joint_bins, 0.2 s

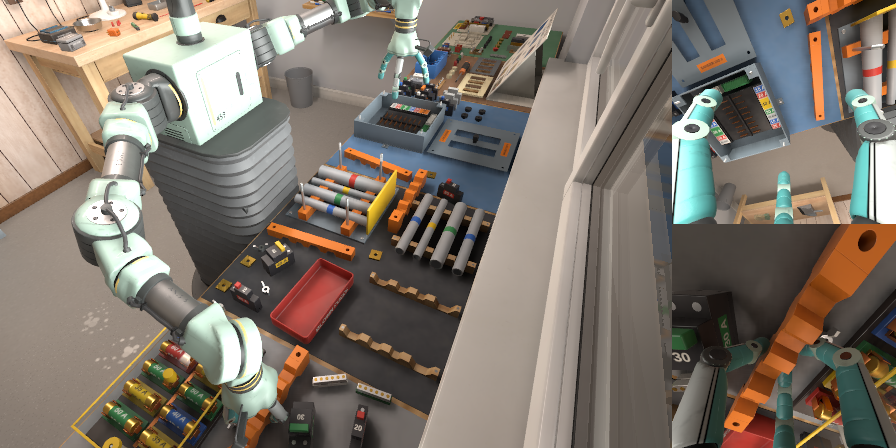R joints 85 53 -104 50 -106 88 -29, 554 -536 779, 0 0 -100, -100 2 0, 33, tips 0 -27 147, 20 13 146, -20 13 146. L joints 111 64 -94 103 -124 129 -87, 447 382 1010, 0 1 -100, 17 -98 -1, 142, tips 0 82 147, 71 -41 147, -71 -41 147. Torso joints 290. Base. Camera 812 -667 1492, -36 61 -70, 88 48 -4

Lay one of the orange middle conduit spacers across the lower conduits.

141 131 124 134 124 140 126 33 128 128 128 128 128 128 128 128 128 128 128 128 128 128 128 128 255 128 128 128 128 128 128 128 128 128 128 128 128 128
